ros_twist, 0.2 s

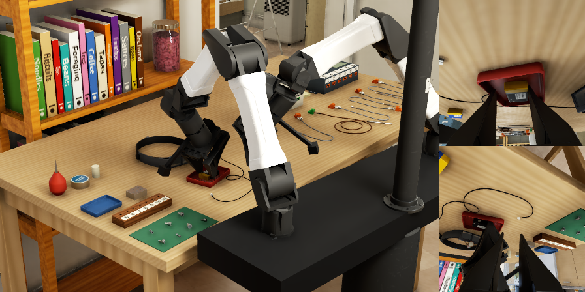R 279 159 100, 52 28 -81, -49 87 -1, 22. L 427 179 22, 6 -56 -82, 99 13 -2, 43. Camera -858 1288 830, 68 -61 -40, -67 -74 0

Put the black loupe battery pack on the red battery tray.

right_twist: {linear: {x: 0.000, y: 0.000, z: 0.000}, angular: {x: 0.00, y: 0.00, z: 0.00}}
right_gripper: {position: 0.022}
left_twist: {linear: {x: 0.008, y: 0.063, z: 0.162}, angular: {x: 0.01, y: -0.07, z: 0.04}}
left_gripper: {position: 0.043}
